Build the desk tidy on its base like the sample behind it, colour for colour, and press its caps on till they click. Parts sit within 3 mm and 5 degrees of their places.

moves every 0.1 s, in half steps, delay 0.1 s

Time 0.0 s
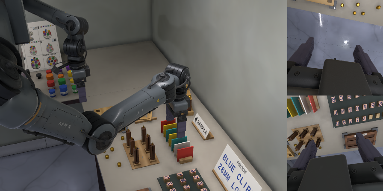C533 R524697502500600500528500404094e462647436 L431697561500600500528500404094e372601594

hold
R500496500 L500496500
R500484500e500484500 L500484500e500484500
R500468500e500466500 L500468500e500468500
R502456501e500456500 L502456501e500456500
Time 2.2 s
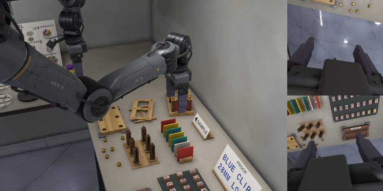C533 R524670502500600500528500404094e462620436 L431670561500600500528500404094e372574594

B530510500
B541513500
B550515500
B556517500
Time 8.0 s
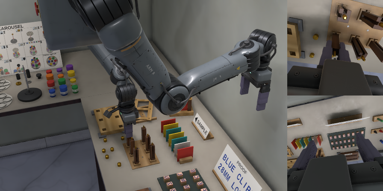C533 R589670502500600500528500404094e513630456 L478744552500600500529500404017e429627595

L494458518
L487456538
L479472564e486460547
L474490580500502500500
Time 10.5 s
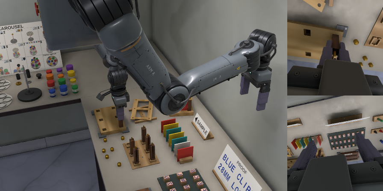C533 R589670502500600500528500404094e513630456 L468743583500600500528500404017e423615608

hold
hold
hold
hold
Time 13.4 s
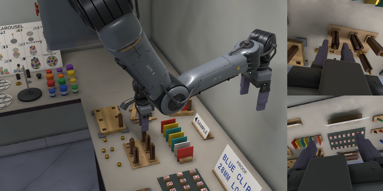C533 R589670502500600500528500404094e513630456 L495740557500600500528500404032e439629595

L499516502
hold
hold
L501500498500500500476
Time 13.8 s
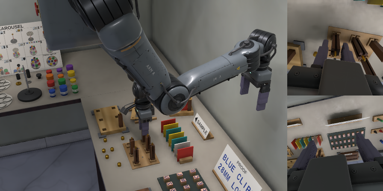C533 R589670502500600500528500404094e513630456 L495744557500600500528500404032e440630593

hold
hold
hold
hold
hold
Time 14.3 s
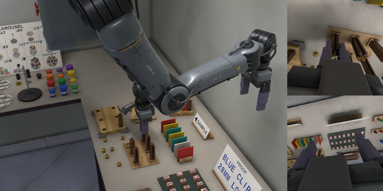C533 R589670502500600500528500404094e513630456 L495744557500600500528500404018e440630593

hold
hold
L497482500
L493464503e490486520
L472460514
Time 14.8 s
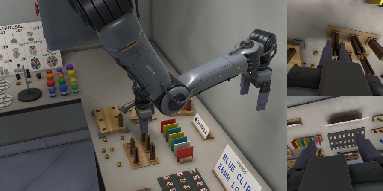C533 R589670502500600500528500404094e513630456 L495741557500600500528500404017e440629593

L448464524
L423478535
L411490541
L407496543
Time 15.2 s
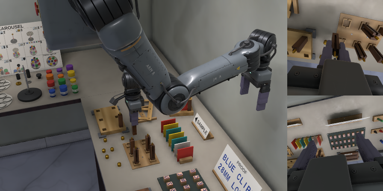C533 R589670502500600500528500404094e513630456 L482735563500600500528500404017e431623602

L405496542
L405496542
L408498542
L419506537
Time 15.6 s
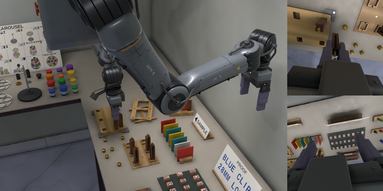C533 R589670502500600500528500404094e513630456 L461734572500600500528500404017e420611610

L433516531
L460522518
L484522505e505506496
Le507508497
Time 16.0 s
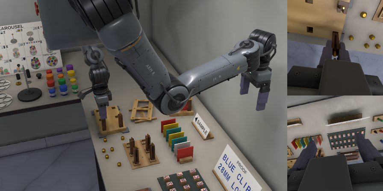C533 R589670502500600500528500404094e513630456 L448738577500600500528500404017e415606612

L502504501
hold
L500500500
hold
L500502500
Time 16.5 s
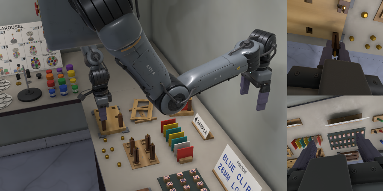C533 R589670502500600500528500404094e513630456 L449739577500600500528500404017e416607612

L500506500
L501510498
L501510498
L500508500
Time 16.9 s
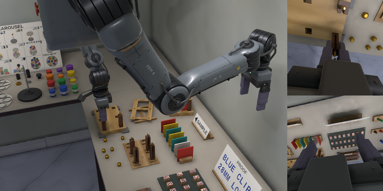C533 R589670502500600500528500404094e513630456 L449740577500600500528500404017e416608611

L500508500
L500510500
L502510501
L502510501
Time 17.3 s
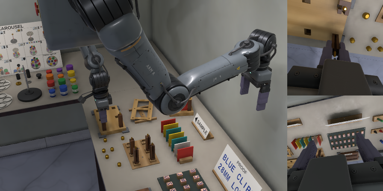C533 R589670502500600500528500404094e513630456 L449742577500600500528500404017e416609610

L500508500500500500515
L500506500
hold
hold
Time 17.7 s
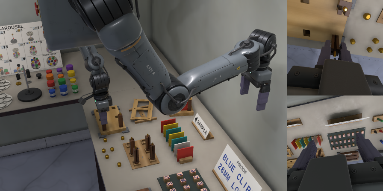C533 R589670502500600500528500404094e513630456 L449744577500600500528500404030e417611609

hold
hold
L501476498500502500500
L504452495500504500500
L510438490500514500500
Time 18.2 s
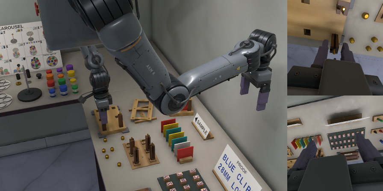C533 R589670502500600500528500404094e513630456 L449740577500600500527500404032e416609610

L515438479500524500500
L523458472500530500500
L526484467500536500500
L529498464500538500500
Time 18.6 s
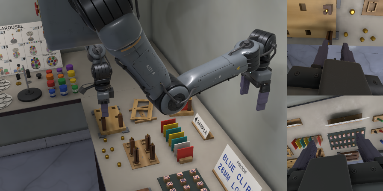C533 R589670502500600500528500404094e513630456 L453730573500600500509500400032e417603615

L527500466500538500500
L526502467500536500500
L529502467500536500500
L527500466499538502500e529522491
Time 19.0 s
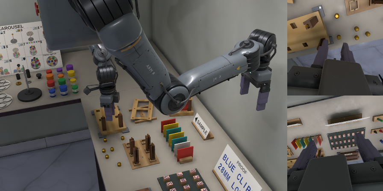C533 R589670502500600500528500404094e513630456 L459730565500600500480500402032e420608613

L528500468500538500500
L528500468500536500500
L525500466500536500500
L527500466500536500500
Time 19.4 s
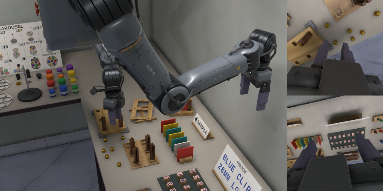C533 R589670502500600500528500404094e513630456 L465730558500600500453500412032e426613611

L528500468500538500500
L527500466500538500500
L527500466500536500500
L527502466500536500500
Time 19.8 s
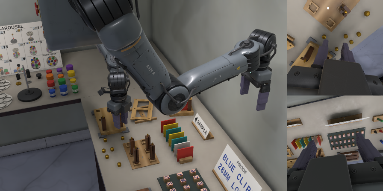C533 R589670502500600500528500404094e513630456 L471730550500600500430500429032e432618608

L528502468500538500500
L528500468500538500500
L526500467500536500500
L526504467500536500500
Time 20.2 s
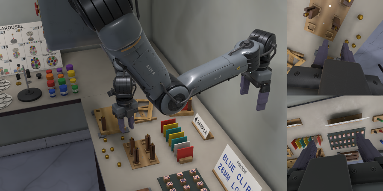C533 R589670502500600500528500404094e513630456 L478730542500600500411500454032e441623603

L524508470500532500500e541514481
L517514480500522500500
L510518490500512500500
L502514497
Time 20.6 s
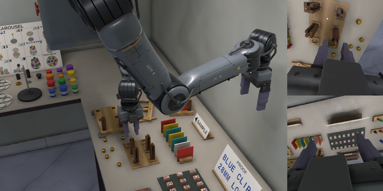C533 R589670502500600500528500404094e513630456 L482733538500600500404500470032e447625600

hold
hold
hold
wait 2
L498516499
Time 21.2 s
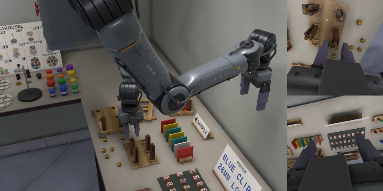C533 R589670502500600500528500404094e513630456 L482734538500600500404500471032e448626599

L498534499
L500542497500502500500
L501540498
L500530500
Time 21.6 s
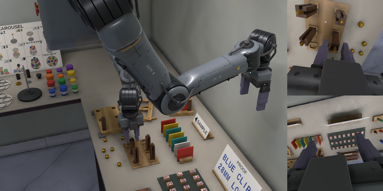C533 R589670502500600500528500404094e513630456 L482741538500600500404500472032e449627596

L500516500
hold
L500502500
L500500500500500500476
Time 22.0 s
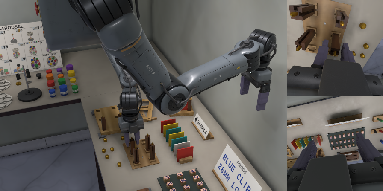C533 R589670502500600500528500404094e513630456 L482744538500600500404500472032e450629594

L500500500
hold
hold
hold
hold
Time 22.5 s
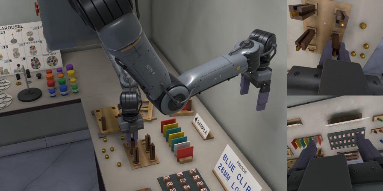C533 R589670502500600500528500404094e513630456 L482744538500600500404500472017e450629594

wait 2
L500480500
L499460504500496500500
L495452521500486500500
L489454536500476500500
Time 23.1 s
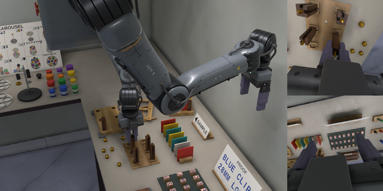C533 R589670502500600500528500404094e513630456 L482738538500600500405500469017e448627596

L485462548500468500500
L484470553500464500500
L483474554500462500500
L483474554500462500500
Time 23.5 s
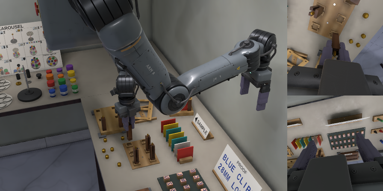C533 R589670502500600500528500404094e513630456 L479730549500600500415500447017e440621604

L483474554500462500500
L483474554500462500500
L484474555500462500500
L484476555500462500500
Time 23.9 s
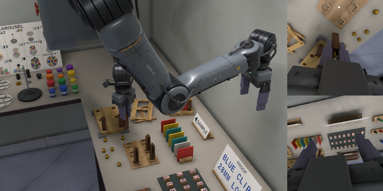C533 R589670502500600500528500404094e513630456 L475725561500600500434500425017e432614611

L483474554499462502500e483458530
L483474554499462502500e486454529
L484476555500462500500
L483480554500462500500
